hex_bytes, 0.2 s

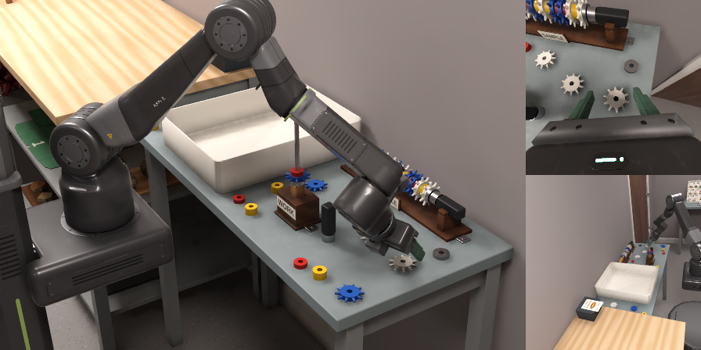R 241 936 1371, 43 75 49, 75 0 -66, 72. Base. Camera 979, -2 49 87, 100 4 0

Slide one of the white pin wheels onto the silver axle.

7D182C8317FD7FE81958A800800800
